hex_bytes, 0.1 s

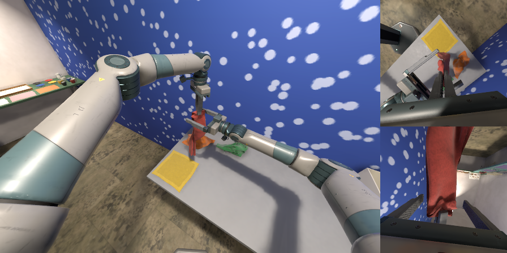R 30 428 608, -79 0 61, -61 0 -79, 128. L 47 402 597, 0 100 0, -40 0 92, 6. Base. Head 3 40. Camera 852, 0 65 76, 100 0 0

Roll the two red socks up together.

800800800800800800005807810800802800719FA8800800800800800
